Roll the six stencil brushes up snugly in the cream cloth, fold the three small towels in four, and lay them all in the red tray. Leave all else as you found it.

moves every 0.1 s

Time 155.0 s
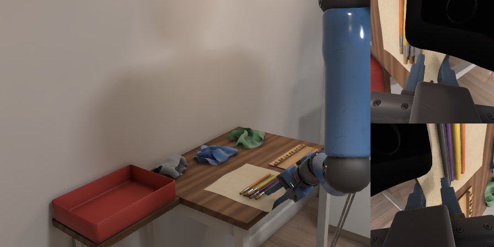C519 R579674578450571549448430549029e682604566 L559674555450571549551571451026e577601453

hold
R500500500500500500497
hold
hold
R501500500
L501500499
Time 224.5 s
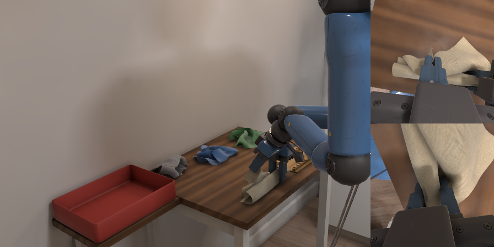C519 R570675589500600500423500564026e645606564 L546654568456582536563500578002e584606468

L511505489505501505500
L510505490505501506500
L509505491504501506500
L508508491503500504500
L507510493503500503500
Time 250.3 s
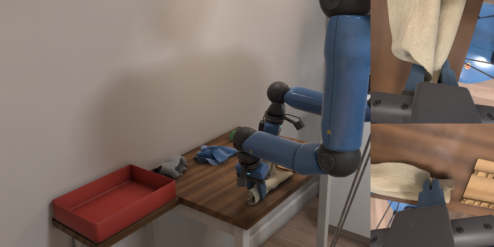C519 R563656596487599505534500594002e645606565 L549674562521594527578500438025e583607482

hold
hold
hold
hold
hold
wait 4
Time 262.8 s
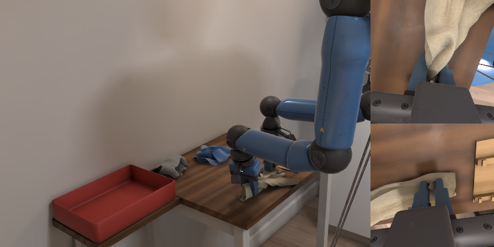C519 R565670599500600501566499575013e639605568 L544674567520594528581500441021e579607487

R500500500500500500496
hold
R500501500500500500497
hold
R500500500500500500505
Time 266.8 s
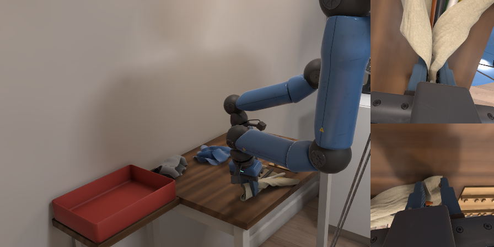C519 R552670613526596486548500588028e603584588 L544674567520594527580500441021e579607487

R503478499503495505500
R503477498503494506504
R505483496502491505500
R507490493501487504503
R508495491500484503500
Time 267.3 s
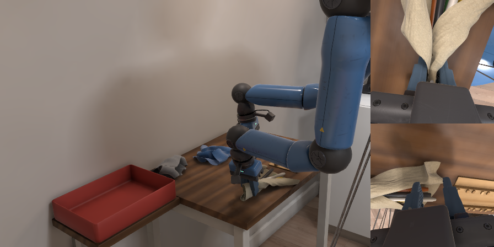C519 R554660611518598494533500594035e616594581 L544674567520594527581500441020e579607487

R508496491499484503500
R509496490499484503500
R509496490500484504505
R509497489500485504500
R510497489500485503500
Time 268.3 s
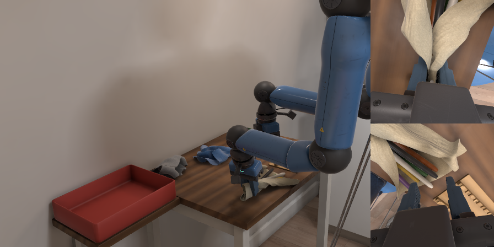C519 R565657600507600500476501597045e636604569 L544674567520594527580500441020e579607487

R512498485499485503505
R512498485499484503500
R512498485500485503500
R508499489500490502500
hold
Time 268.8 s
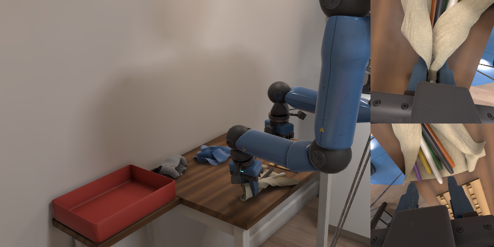C519 R571656591501600501449500586050e646606565 L544674567520594527580500441020e579607487

R500500500
hold
hold
hold
R504508505500497501494
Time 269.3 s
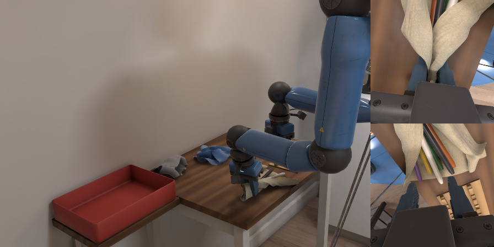C519 R571656591501600501449500586050e646606565 L544674567520594527580500441020e579607487

R508516511500494501500
R509518513499493500500
R508517512499492500500
R506517510500492501494
R505516507500493501500
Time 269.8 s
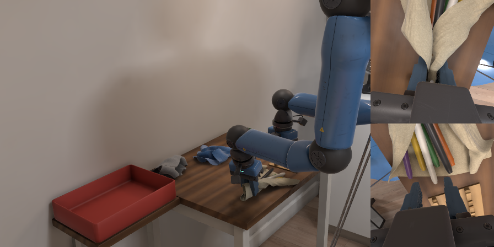C519 R575665597500600500438500578038e648606565 L544674567520594527580500441020e579607487

R504514504500496500494
R501513501
R500512500501500500494
R500511500
R500511500
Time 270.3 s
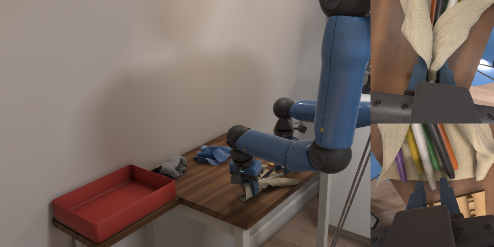C519 R576672598500600500435500576026e649606565 L544674567520594527580500441020e579607487

R500510500
R500506500
hold
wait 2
R500499500500500500497
hold
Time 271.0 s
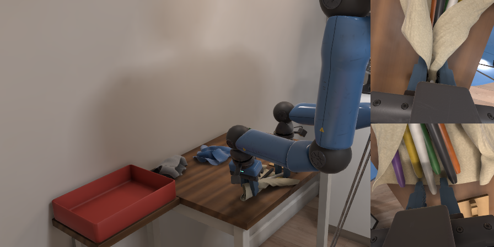C519 R576675598500600500435500576026e649606565 L544674567520594527580500441020e579607487

R500500500
hold
R500500500500500500497
hold
R500500500500500500497
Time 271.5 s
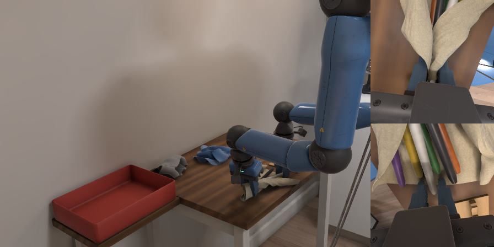C519 R576675598500600500435500576020e648606565 L544674567520594527580500441020e579607487

hold
R500500500500500500497
hold
R499499500500500500497
hold
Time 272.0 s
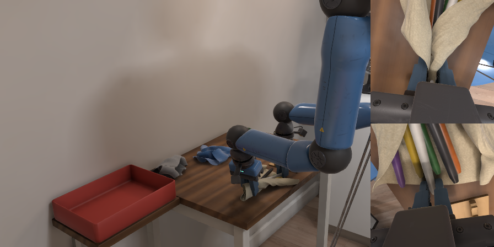C519 R576675598500600500435500576012e648606565 L544674567520594527581500441020e579607487

R500500500500500500497
hold
hold
hold
hold
hold
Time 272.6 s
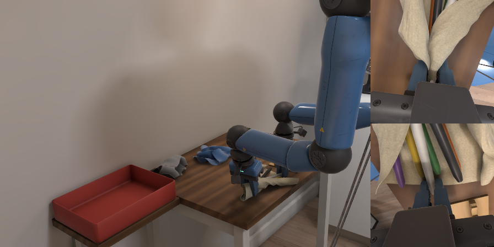C519 R576675598500600500435500576011e648606565 L544674567520594527581500441020e579607487

hold
hold
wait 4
R500497500 L500500500500500500504
R500495500 L500500500500500500509
R500494500
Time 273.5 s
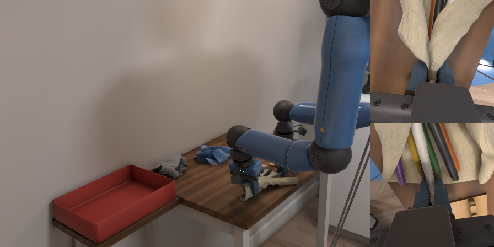C519 R576674598500600500435500576011e649606565 L544674567520594527581500441025e579607487

R500494500
R499496500500497500500
R498497499500494500500
R497498497
R496499496
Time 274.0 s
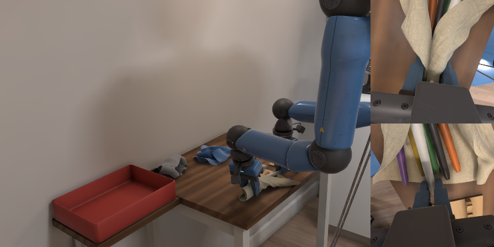C519 R575672597500600500431500572011e648606565 L544674567520594527581500441029e579607487

R496500495
R495500495
R495500495
R495500496
R496500496
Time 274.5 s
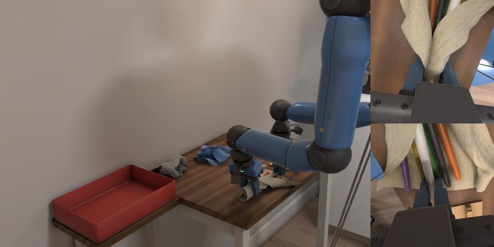C519 R572672595500600500431499572011e647606565 L544674567520594527581500441029e579607487

R496499495
R496499495
R496500495
R495500496
R495500496
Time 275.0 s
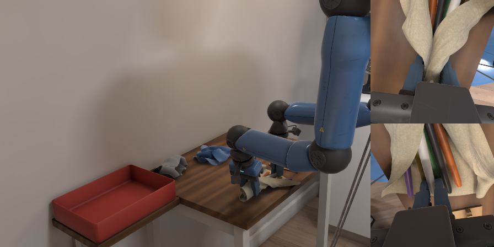C519 R570672593500600500431500572011e645606565 L544674567520594527581500441029e579607487

hold
hold
hold
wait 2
R500499500500500500509
hold
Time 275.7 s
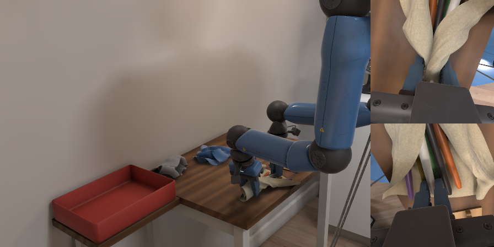C519 R570672592500600500431500572011e645606565 L544674567520594527581500441029e579607487

hold
hold
R501499500500500500504
R502496501
R504494502499501500504
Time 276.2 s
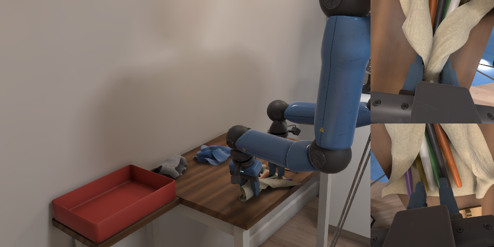C519 R570671592500600500431500572024e645606565 L544674567520594527581500441029e579607487

R504494502
R505494503500501499510
R508497505
R511501507500500500511
R512502508
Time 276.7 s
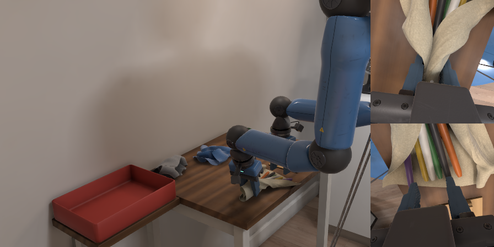C519 R573669594500600500432501573045e648606565 L544674567520594527581500441029e579607487

R512502509500500500510
R512502509
R511503508
R507505505
R503506502
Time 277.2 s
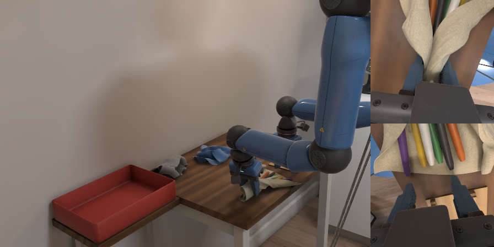C519 R580671599500600499432501573059e651607564 L544674567520594527581500441029e579607487

R501506501
R501507501
R501507502
R501506501
R499503499
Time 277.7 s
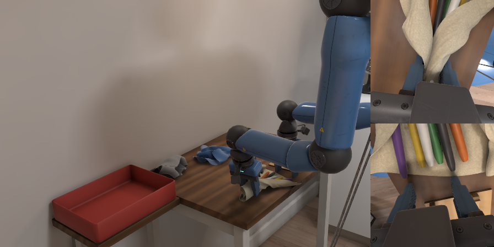C519 R580675600500600499432501573059e651607564 L544674567520594527581500441029e579607487

R497501497
R495499496
R495499495
R496500496
R496500496
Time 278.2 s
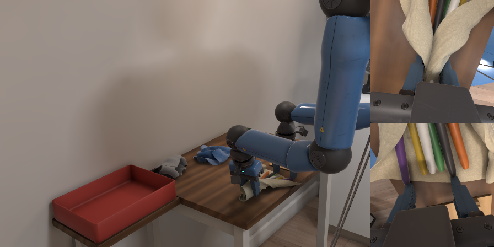C519 R578675598500600500432501573059e650607564 L544674567520594527581500441029e579607487

R496500496
R496500495
R496500496
R496500496
hold
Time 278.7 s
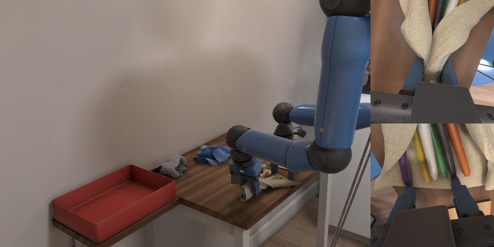C519 R576675595500600500432501573059e648606564 L544674567520594527581500441029e579607487

hold
R500499500
hold
hold
R503497502
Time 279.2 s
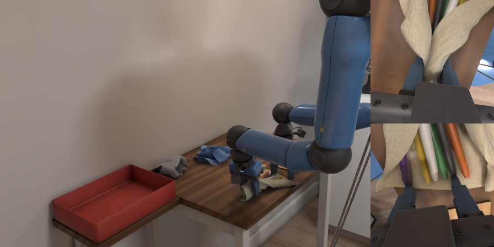C519 R576675595500600499432501573059e648606564 L544674567520594527581500441029e579607487

R505492504501501501497
R505484501503501503500
R504477497505499505494
R504474494507499506500
R504476491507499507494
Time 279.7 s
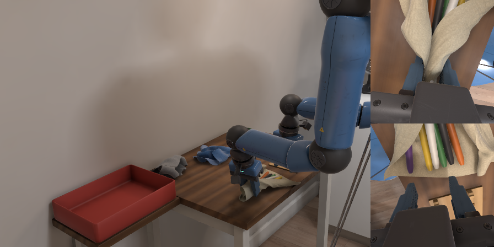C519 R578666595493600507432491573053e656607561 L544674567520594527581500441029e579607487

R506484488508499508500
R508492485510499510496
R510496483511498511500
R511497482511498510497
R510497481511499510500
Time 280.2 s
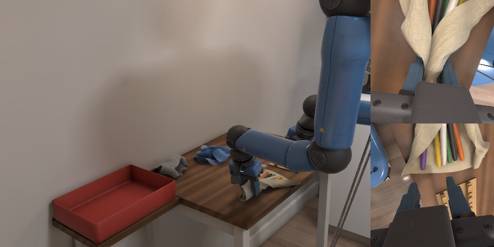C519 R582660586476594524434465567046e675605557 L544674567520594527581500441029e579607487

R510498481511499511500
R509503483510499511500
R508509484509499510496
R507514485509500509500
R506515486509500509500
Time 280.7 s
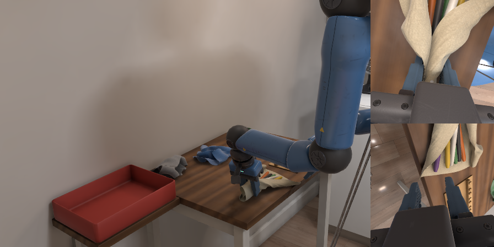C519 R587663577458581541442441557042e689601566 L544674567520594527581500441029e579607487

R504509491505500506500
hold
R500500500500500500500
R500500500
hold
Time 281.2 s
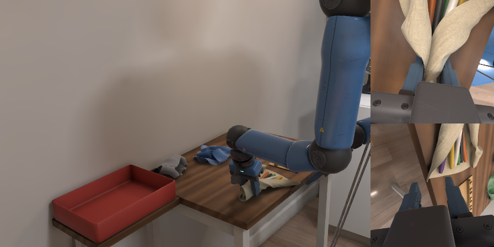C519 R588666575454576545446435554042e689601570 L544674567520594527581500441029e579607487

R500501500
R498504502
R495507504
R493509505
R493510505
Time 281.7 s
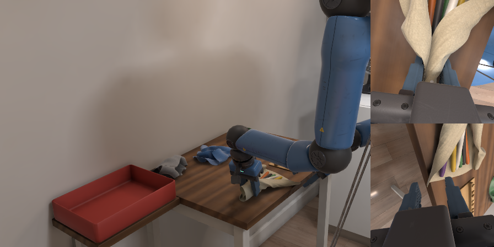C519 R586669576454577545445436554042e688601568 L544674567520594527581500441029e579607487

R493510505
R493510504
R493509504
R493508504
R496506503
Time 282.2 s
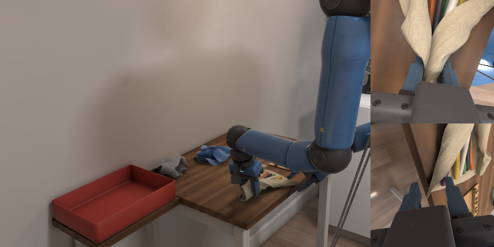C519 R582674579454577545446436554042e684603565 L544674567520594527581500441029e579607487

hold
hold
R500499500500500500494
hold
hold
R500500500
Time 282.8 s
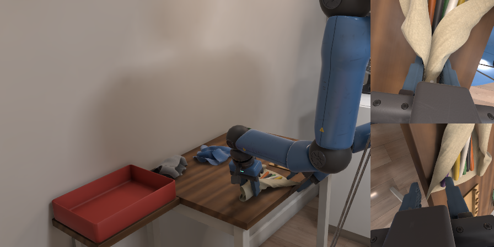C519 R582675579454577545445436554042e683603565 L544674567520594527581500441029e579607487

hold
hold
R500500500500500500494
hold
R500500500500500500494
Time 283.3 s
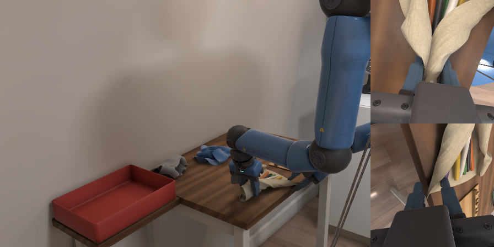C519 R582675579454577545445436554030e683603565 L544674567520594527581500441029e579607487

hold
R500499500500500500494
hold
R501500500500500500496
hold
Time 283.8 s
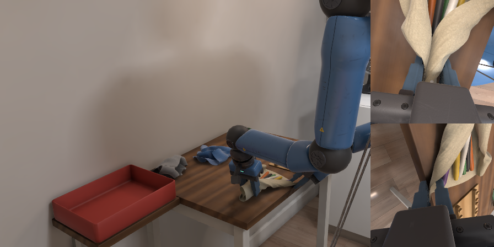C519 R582675579454577545446436554014e683603565 L544674567520594527581500441029e579607487

hold
hold
R500500500500500500495
hold
R500499500500500500497
